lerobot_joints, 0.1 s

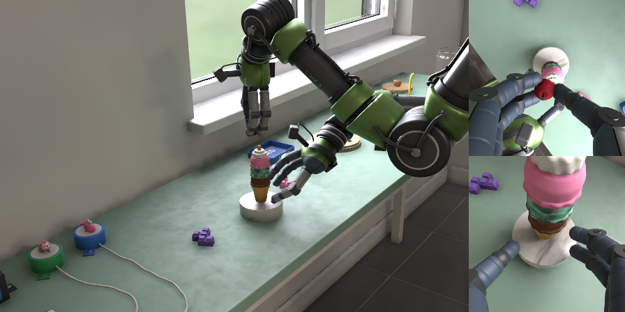R joints -42 20 74 40 -57 59, 559 262 64, 63 40 -66, 64 -76 15, 56, tips 0 -40 146, 12 33 147, -12 33 147. L joints 13 21 111 25 -98 144, 587 301 208, 2 6 -100, 85 -53 -1, 10, tips 0 14 144, 12 -14 146, -12 -13 146. Torso joints 633. Camera -95 1102 573, 63 -68 -38, -75 -66 -5
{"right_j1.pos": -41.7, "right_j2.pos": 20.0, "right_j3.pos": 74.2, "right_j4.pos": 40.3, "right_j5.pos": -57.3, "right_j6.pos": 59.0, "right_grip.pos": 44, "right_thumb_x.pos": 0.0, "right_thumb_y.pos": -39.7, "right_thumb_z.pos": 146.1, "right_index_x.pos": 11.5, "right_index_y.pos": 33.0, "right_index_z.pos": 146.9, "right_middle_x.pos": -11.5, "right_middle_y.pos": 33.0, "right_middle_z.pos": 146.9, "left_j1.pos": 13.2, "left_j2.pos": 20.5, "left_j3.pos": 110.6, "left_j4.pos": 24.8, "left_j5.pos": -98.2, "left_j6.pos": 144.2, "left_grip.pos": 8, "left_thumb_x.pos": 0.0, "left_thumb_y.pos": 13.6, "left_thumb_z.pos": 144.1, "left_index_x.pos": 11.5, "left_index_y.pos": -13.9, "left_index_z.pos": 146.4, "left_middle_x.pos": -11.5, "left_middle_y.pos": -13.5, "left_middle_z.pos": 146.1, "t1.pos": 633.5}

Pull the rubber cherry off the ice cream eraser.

{"right_j1.pos": -41.1, "right_j2.pos": 23.5, "right_j3.pos": 78.8, "right_j4.pos": 37.0, "right_j5.pos": -70.5, "right_j6.pos": 71.9, "right_grip.pos": 44, "right_thumb_x.pos": 0.0, "right_thumb_y.pos": -36.7, "right_thumb_z.pos": 146.1, "right_index_x.pos": 11.5, "right_index_y.pos": 34.9, "right_index_z.pos": 146.9, "right_middle_x.pos": -11.5, "right_middle_y.pos": 34.9, "right_middle_z.pos": 146.9, "left_j1.pos": 16.5, "left_j2.pos": 16.7, "left_j3.pos": 115.3, "left_j4.pos": 24.6, "left_j5.pos": -95.6, "left_j6.pos": 132.0, "left_grip.pos": 0, "left_thumb_x.pos": 0.0, "left_thumb_y.pos": -10.2, "left_thumb_z.pos": 132.1, "left_index_x.pos": 11.5, "left_index_y.pos": 7.0, "left_index_z.pos": 137.1, "left_middle_x.pos": -11.5, "left_middle_y.pos": 6.6, "left_middle_z.pos": 137.0, "t1.pos": 633.6}
